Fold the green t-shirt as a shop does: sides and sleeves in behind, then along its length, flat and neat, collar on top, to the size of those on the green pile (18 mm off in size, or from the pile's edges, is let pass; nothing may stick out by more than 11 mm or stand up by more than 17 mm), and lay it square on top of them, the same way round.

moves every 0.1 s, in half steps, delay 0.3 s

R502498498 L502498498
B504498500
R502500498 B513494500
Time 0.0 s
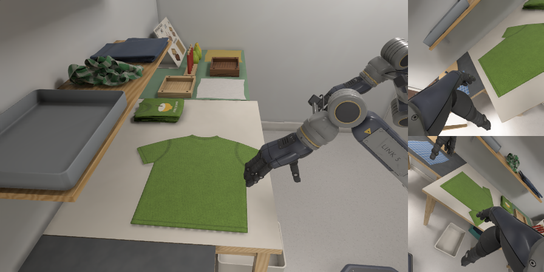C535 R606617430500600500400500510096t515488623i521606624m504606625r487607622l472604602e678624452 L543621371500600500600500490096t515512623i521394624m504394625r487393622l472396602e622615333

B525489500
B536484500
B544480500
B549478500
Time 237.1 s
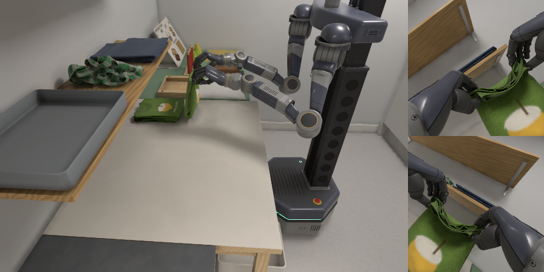C535 R493627569421554470450416481004t516539623i520558625m504558625r488552622l473554609e614655578 L493628535419554522552584487005t516460623i521441624m504441625r488445622l472443609e600642463

R490502504500500498500 L492502506500500498500
R494500504 L494500502
L498498502
hold
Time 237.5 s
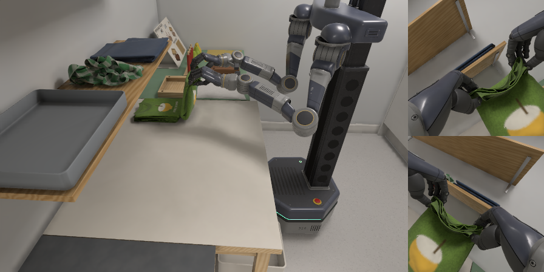C535 R490629570422555471448417481004t516539623i520558625m504557625r488552622l473554609e611654578 L489629536419555522553583486005t516460623i521441624m504441625r488445622l472443609e596640464

hold
hold
hold
hold
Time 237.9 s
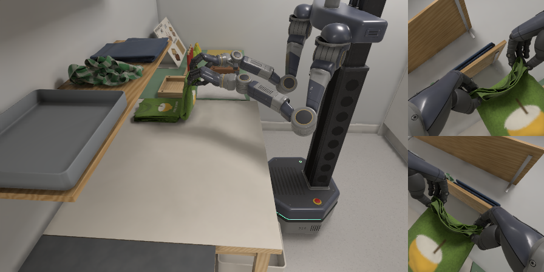C535 R489629570422556471448417480004t516539623i520558625m504557625r488552622l473554609e610654578 L488629536420556522554583486005t516460623i521441624m504441625r488445622l472443609e595639464

R502498504
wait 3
B502500500
B510500500
B522500500
R496502502 B530500500
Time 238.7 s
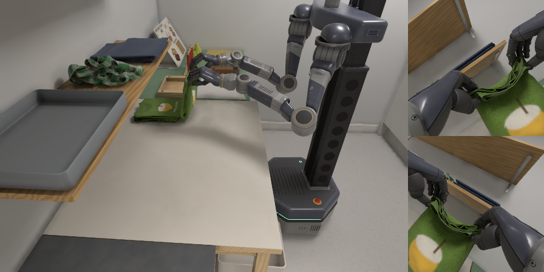C535 R489629570422556471448417480004t516539623i520558625m504557625r488552622l473554609e610654578 L488629536420556522554583486005t516460623i521441624m504441625r488445622l472443609e595639464

B528500500
B516500500
hold
hold
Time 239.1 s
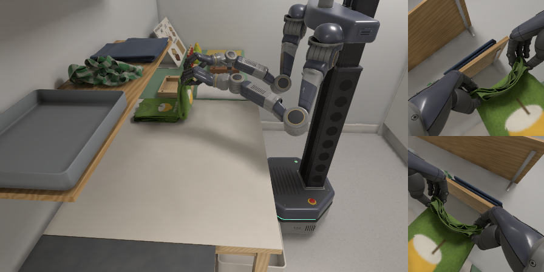C535 R479629570422556471448417480004t516539623i520558625m504557625r488552622l473554609e602654578 L478629536420556522554583486005t516460623i521441624m504441625r488445622l472443609e587639464

hold
hold
hold
hold
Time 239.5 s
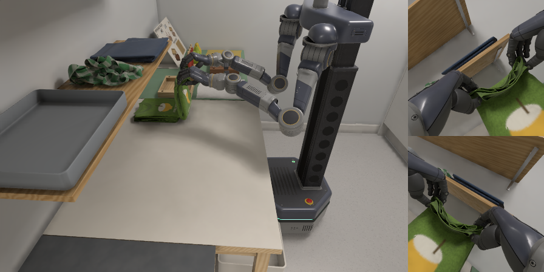C535 R478628570422555471448417480004t516539623i520558625m504557625r488552622l473554609e598654578 L477628536420555522553583486005t516460623i521441624m504441625r488445622l472443609e583639464

hold
hold
hold
hold
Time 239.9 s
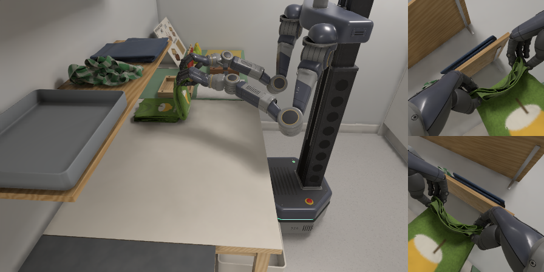C535 R476629570422556471448417480004t516539623i520558625m504557625r488552622l473554609e598654578 L476630536420556522554583486005t516460623i521441624m504441625r488445622l472443609e583639464

hold
hold
hold
hold
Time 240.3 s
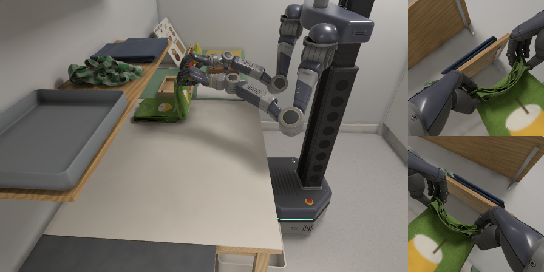C535 R477629570422556471448417480004t516539623i520558625m504557625r488552622l473554609e598654578 L476629536420556522554583486005t516460623i521441624m504441625r488445622l472443609e583639464

R500498502 L500498502
R494500502500500498500 L494500502500500498500
R490502502502500496500 L488502502498500496500
R486502504502500496500 L486502502498500496500
R484504502502502496500 L484504504498502496500
R482506502502502494500 L482504504498502494500e474470494
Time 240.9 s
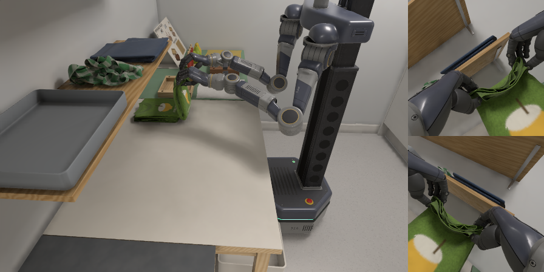C535 R476630570423557471447418480004t516539623i520558625m504557625r488552622l473554609e596653577 L475630536421557521555582486005t516460623i521441624m504441625r488445622l472443609e581638464

R482506504502500494500 L480506504498500494500e472462492
R482506504502500494500 L480506504498500494500e472464496
R482506504502502494500 L482506504498502494500e476470500
R482508504502502494500 L482506502498502494500e478474500
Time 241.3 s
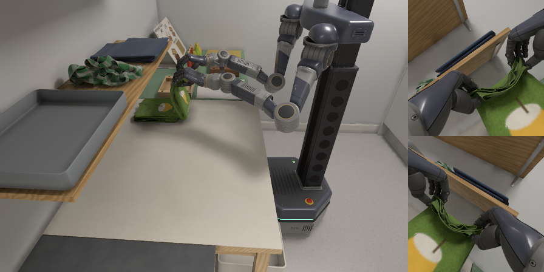C535 R472631571425560472444420479004t516539623i520558625m504557625r488552622l473554609e594651576 L471631536423560521558580484005t516460623i521441624m504441625r488445622l472443609e578634463

R482508502 L482508504498500496500e476470502
R482508504502500496500 L482508504498500496500e476468502
R484508504502500496500 L482508504498500496500e478468502
R484508502500502496500 L482508504498500496500e478470504
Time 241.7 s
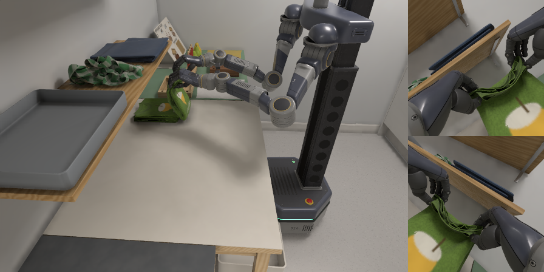C535 R467633571428564474440423478004t516539623i520558625m504557625r488552622l473554609e590647574 L466633536426564521561577483005t516460623i521441624m504441625r488445622l472443609e573627462

R484510502500502496500 L482508502498500496500e480474506
R484510504502500496500 L482510502498502496500e482478506
R484510504 L484512504498502496500e482480508
R484510504502500498500 L484510504498500496500e482482510
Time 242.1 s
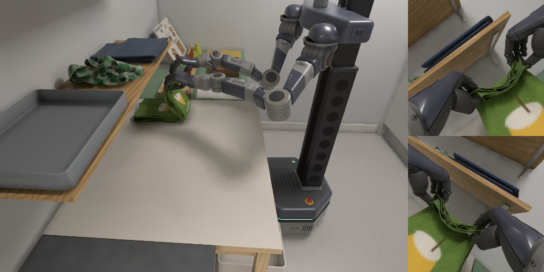C535 R463635571429566475438425478004t516539623i520558625m504557625r488552622l473554609e586645574 L462635537428566520564575482005t516460623i521441624m504441625r488445622l472443609e568620462

R484510502500502496500 L484510504498500496500e482480510
R484512502500502496500 L484510502e482482512
R484512504502500496500 L484512504500500496500
R486512504502500496500 L484514502
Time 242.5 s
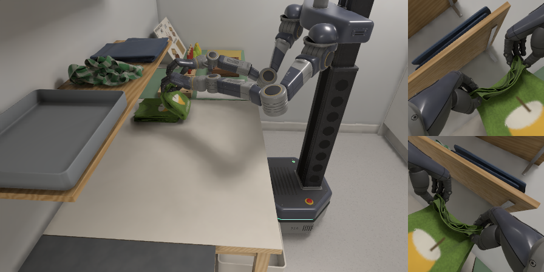C535 R459638571431568476436427477004t516539623i520558625m504557625r488552622l473554609e583644575 L458638537430569520566573481005t516460623i521441624m504441625r488445622l472443609e565616464

R488512504 L486510502498500496500
R488510502500502498500 L490508502e486486510
R492506504 L492506502
R496504502500500498500 L496506502
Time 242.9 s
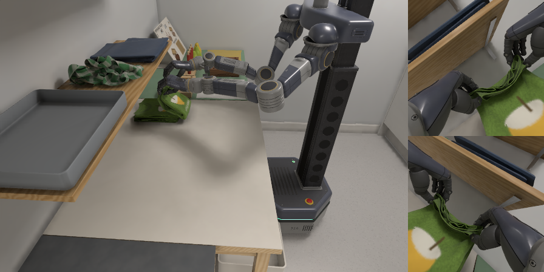C535 R455641571433571477433429477004t516539623i520558625m504557625r488552622l473554609e580642576 L454642537432571520568571480005t516460623i521441624m504441625r488445622l472443609e561613466

L498500502500500498500
hold
hold
hold
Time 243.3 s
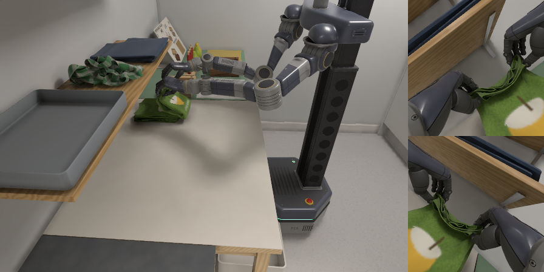C535 R453643572434572477432430477004t516539623i520558625m504557625r488552622l473554609e578641576 L452643537433571520569570480005t516460623i521441624m504441625r488445622l472443609e560612467

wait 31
R500500502 L500500504
R496504502 L498502504498502500500e494494506
R492506504502500498500 L494506504e488484510
R490506504 L490506502
R490508504500500498500 L488510504500500498500
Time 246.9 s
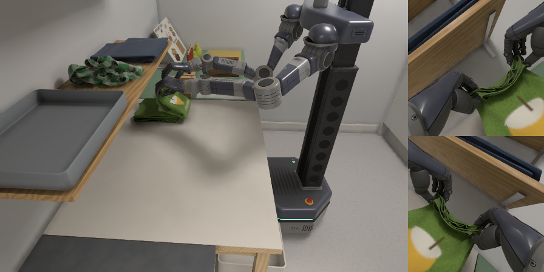C535 R453643572434572477432430477004t516539623i520558625m504557625r488552622l473554609e577641577 L451644537434572520569569480005t516460623i521441624m504441625r488445622l472443609e559611468

R488510502500500498500 L488510504500500496500e486492516
R486510504502500498500 L486510502e484488518
R486510504502500498500 L486510504498500498500
R486512504500502496500 L486510504498500498500
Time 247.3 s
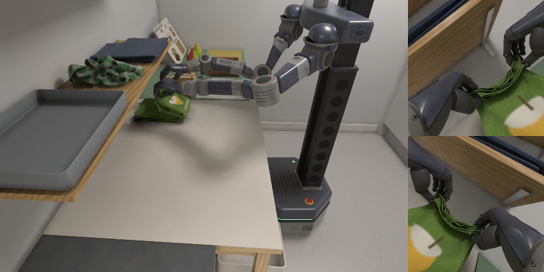C535 R451645572435573478431431476004t516539623i520558625m504557625r488552622l473554609e576640577 L449645538434573520569569479005t516460623i521441624m504441625r488445622l472443609e557609470

R486512504 L486510504498500498500
R486510502502500498500 L486510502498500498500e488496518
R486510502502500498500 L486510502498500498500e486494520
R486510504 L484510504500502498500e486496522
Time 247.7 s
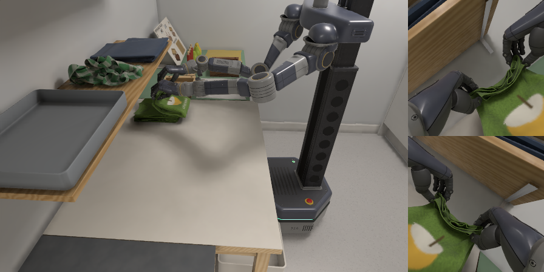C535 R447648572437574479430433476004t516539623i520558625m504557625r488552622l473554609e572638579 L445648538436574520571567478005t516460623i521441624m504441625r488445622l472443609e555608473

R486510504500500498500 L486512502500502498500e486504522
R486510504500500496500 L486510502498500498500
R486510502 L486508504
R486510504502500498500 L484508504498500498500
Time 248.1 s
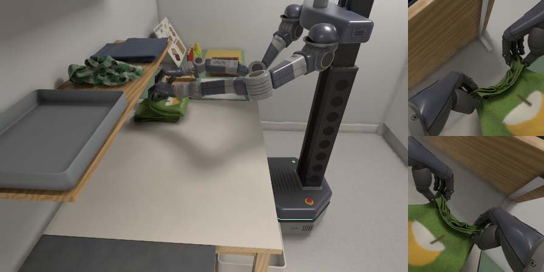C535 R444651572438576479428435476004t516539623i520558625m504557625r488552622l473554609e569636581 L442651538437575520572566477005t516460623i521441624m504441625r488445622l472443609e552607476

R486510502502500498500 L484510502498500496500
R486510504502502498500 L486508502e488504524
R486510502 L486508502500500498500e490508524
R488508504500500498500 L488508502500500498500e490510524
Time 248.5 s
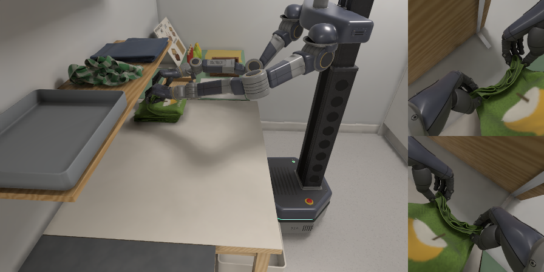C535 R440654573440577480427436475004t516539623i520558625m504557625r488552622l473554609e566634583 L438654539439577519573564477005t516460623i521441624m504441625r488445622l472443609e550608480

R490506502 L490508502e492512522
R492504502500500498500 L492504502e492510520
R496502502 L496502502498500498500e496508514
R500500502 Le496508510
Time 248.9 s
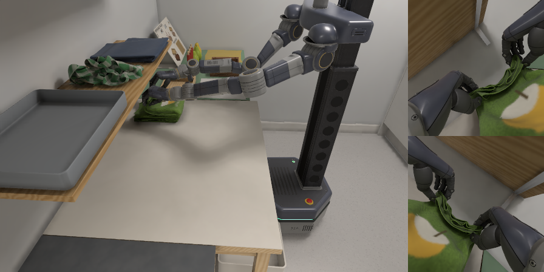C535 R436656573441578481426438475004t516539623i520558625m504557625r488552622l473554609e562632586 L434656539440578519574563476005t516460623i521441625m504441625r488445622l472443609e548608484

L504498502500500500500
hold
hold
hold
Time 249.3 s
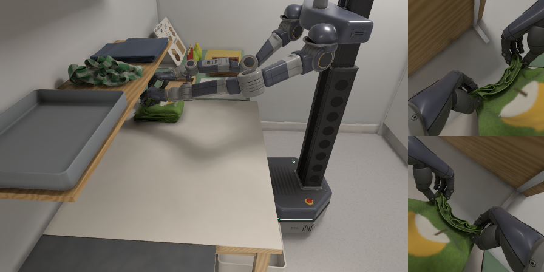C535 R435658573442579481425439475004t516539623i520558625m504557625r488552622l473554609e561631587 L433657539441579518575562476005t516460623i521441625m504441625r488445622l472443609e547609486

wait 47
L502496502
hold
Re496498498 Le496496504
Re494504494 L504496502e494494502
R502496502e494510494 Le494494502
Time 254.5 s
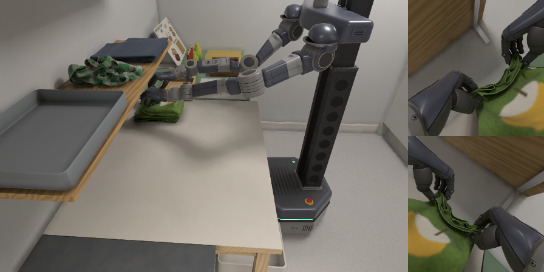C535 R435657573442579481425438475004t516539623i520558625m504557625r488552622l473554609e561631587 L433657539441579518575562476005t516460623i521441625m504441625r488445622l472443609e548610486

R502494502e494514496 L502494500e494494502
Re496518494 Le494494504
Re494520494 Le496496504
Re494520494 Le496498504
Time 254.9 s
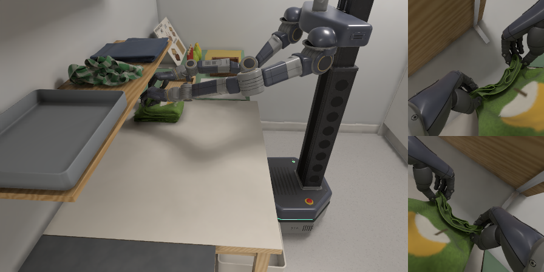C535 R435657573442579481425438475004t516539623i520558625m504557625r488552622l473554609e560633585 L433657539441579518575562476005t516460623i521441625m504441625r488445622l472443609e547608486

Re494520494 Le496498506
Re494522494 Le498500508
Re492522494 Le498502508
Re494520496 Le500502510
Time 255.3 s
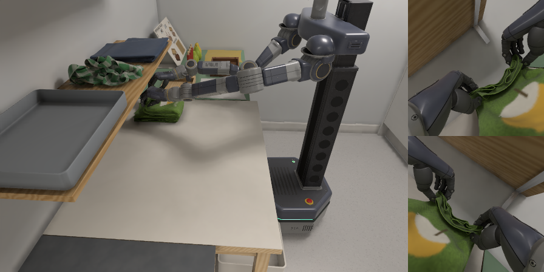C535 R435657573442579481425438475004t516539623i520558625m504557625r488552622l473554609e560637583 L433657539441579518575562476005t516460623i521441625m504441625r488445622l472443609e546607486

Re494516498 L502498502e500502510
R502500502e494514500 Le500502510
Re494510502 L504500502e500504510
Le498504508
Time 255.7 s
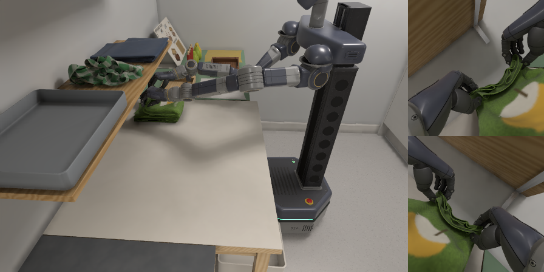C535 R435657573442579481425438475004t516539623i520558625m504557625r488552622l473554609e559643581 L433657539441579519575562476005t516460623i521441625m504441625r488445622l472443609e546606487

hold
hold
hold
hold
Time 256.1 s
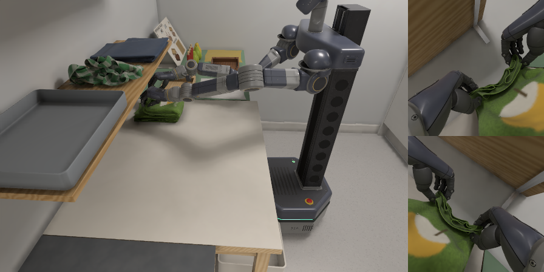C535 R435657573442579481425438475004t516539623i520558625m504557625r488552622l473554609e559645581 L433657539441579519575562476005t516460623i521441625m504441625r488445622l472443609e547605488

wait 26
R502500502 L500500502
R500500502500500498500 L498500502
R498502502 L496502502498500498500
R496502502502502496500 L496502502498500496500
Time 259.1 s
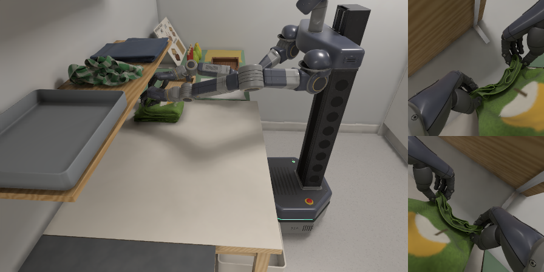C535 R435657573442579481425438475004t516539623i520558625m504557625r488552622l473554609e559645581 L433657539441579518575562476005t516460623i521441625m504441625r488445622l472443609e547605488

R494504502 L494504502500500496500
R494504502502500496500 L492504502498500496500t501485494
R494506502502500494500 L492506502498500494500
R494504502 L494504502
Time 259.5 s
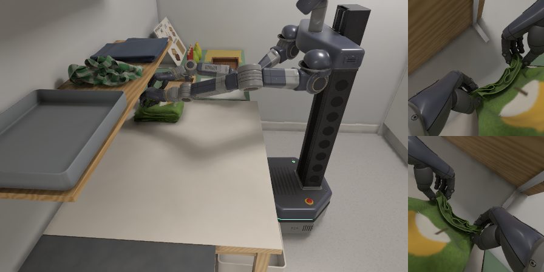C535 R434658573443580482424441475004t516539623i520558625m504557625r488552622l473554609e558643582 L431658539443580518576560476005t516460623i521441625m504441625r488445622l472443609e546606490

R494504502500500496500 L494504502498500496500m500504498
R494504500502500494500 L494504502498500494500
R492504502502500492500 L492504502498500492500
R494504502502500492500 L492506500496500492500e492516522
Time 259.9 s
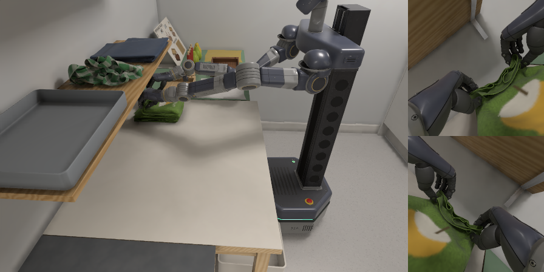C535 R432660573446582483422443475004t516539623i520558625m504557625r488552622l473554609e556642583 L430660539445582518578558475005t516460623i521441625m504441625r488445622l472443609e545606493

R494504502502500492500 L494504504496500492500e492518520
R494504500504500492500 L494504502496500492500
R496502502504500492500 L496502502498500492500
R498504502502500494500 L498502502498500492500
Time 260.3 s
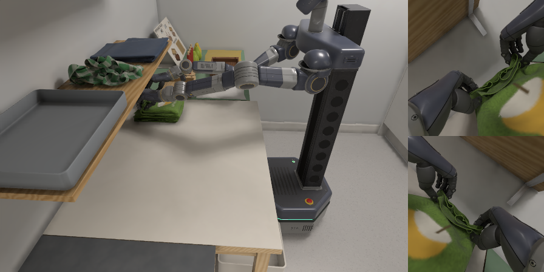C535 R430661573450585484419448474004t516539623i520558625m504557625r488552622l473554609e553638587 L428661539450585516581553474004t516460623i521441625m504441624r488445622l472443609e543607497

R498504504502502494500 L498500502
L500502502498500498500
R502500502 L502502500498500498500
hold
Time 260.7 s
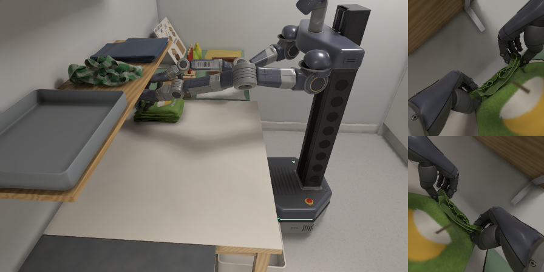C535 R429662573455588486416453473004t516539623i520558625m504557625r488552622l473554609e550635591 L426662539455588515584547473005t516460623i521441625m504441624r488445622l472443609e542609501

hold
hold
hold
hold
